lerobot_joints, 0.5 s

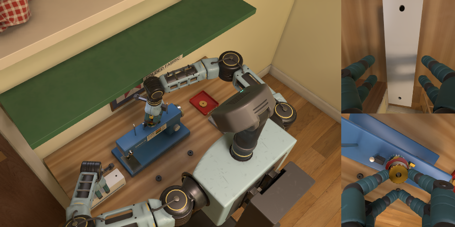R joints 94 14 -97 86 89 -85 134, 487 -6 244, 8 -4 -100, 46 -88 7, 23, tips 18 -19 130, 19 20 132, -19 6 127, -19 -6 126. L joints 90 72 -119 108 -106 56 -139, 447 349 104, 16 0 -99, -99 0 -16, 72, tips 19 44 131, 19 -44 131, -19 -44 131, -19 44 131. Torso joints 768. Base. Camera -141 444 1349, 44 -38 -81, -65 -76 0
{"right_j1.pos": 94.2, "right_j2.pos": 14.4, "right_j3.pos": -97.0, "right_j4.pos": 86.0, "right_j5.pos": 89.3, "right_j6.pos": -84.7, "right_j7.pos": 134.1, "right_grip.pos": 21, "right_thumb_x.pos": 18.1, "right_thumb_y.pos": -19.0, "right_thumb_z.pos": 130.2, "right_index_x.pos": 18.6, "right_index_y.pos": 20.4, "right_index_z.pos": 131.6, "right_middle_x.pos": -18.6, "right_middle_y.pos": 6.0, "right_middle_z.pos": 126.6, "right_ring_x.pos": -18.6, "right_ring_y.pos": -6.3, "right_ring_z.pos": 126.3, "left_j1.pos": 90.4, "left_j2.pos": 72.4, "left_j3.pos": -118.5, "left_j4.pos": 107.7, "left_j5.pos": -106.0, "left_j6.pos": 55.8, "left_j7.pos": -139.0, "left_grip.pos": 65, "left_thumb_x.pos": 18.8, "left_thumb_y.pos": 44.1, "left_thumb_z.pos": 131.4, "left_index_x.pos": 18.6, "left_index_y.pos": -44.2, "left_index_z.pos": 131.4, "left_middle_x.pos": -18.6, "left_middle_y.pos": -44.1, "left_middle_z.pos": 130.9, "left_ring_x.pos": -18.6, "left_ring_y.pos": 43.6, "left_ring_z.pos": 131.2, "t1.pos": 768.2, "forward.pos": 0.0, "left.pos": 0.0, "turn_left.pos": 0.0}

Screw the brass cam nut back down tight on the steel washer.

{"right_j1.pos": 93.5, "right_j2.pos": 14.7, "right_j3.pos": -96.2, "right_j4.pos": 86.5, "right_j5.pos": 89.6, "right_j6.pos": -83.0, "right_j7.pos": 166.7, "right_grip.pos": 8, "right_thumb_x.pos": 18.4, "right_thumb_y.pos": -7.1, "right_thumb_z.pos": 126.0, "right_index_x.pos": 18.6, "right_index_y.pos": -1.8, "right_index_z.pos": 122.7, "right_middle_x.pos": -18.6, "right_middle_y.pos": 0.8, "right_middle_z.pos": 123.7, "right_ring_x.pos": -18.6, "right_ring_y.pos": -0.9, "right_ring_z.pos": 123.8, "left_j1.pos": 90.4, "left_j2.pos": 72.3, "left_j3.pos": -118.5, "left_j4.pos": 107.7, "left_j5.pos": -106.1, "left_j6.pos": 55.7, "left_j7.pos": -138.9, "left_grip.pos": 65, "left_thumb_x.pos": 18.1, "left_thumb_y.pos": 44.2, "left_thumb_z.pos": 131.3, "left_index_x.pos": 18.6, "left_index_y.pos": -44.5, "left_index_z.pos": 131.4, "left_middle_x.pos": -18.6, "left_middle_y.pos": -44.5, "left_middle_z.pos": 130.9, "left_ring_x.pos": -18.6, "left_ring_y.pos": 43.9, "left_ring_z.pos": 131.2, "t1.pos": 768.9, "forward.pos": 0.1, "left.pos": 0.1, "turn_left.pos": 0.0}
